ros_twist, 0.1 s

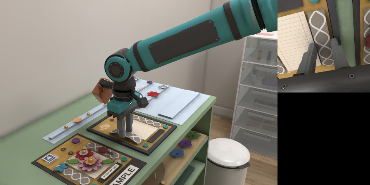R 621 26 24, 0 0 -100, 19 98 0, 28. Camera 290 671 494, 36 -83 -42, -92 -39 -2

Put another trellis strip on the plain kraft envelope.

twist: {linear: {x: -0.002, y: -0.001, z: -0.027}, angular: {x: 0.00, y: 0.00, z: 0.00}}
gripper: {position: 0.022}
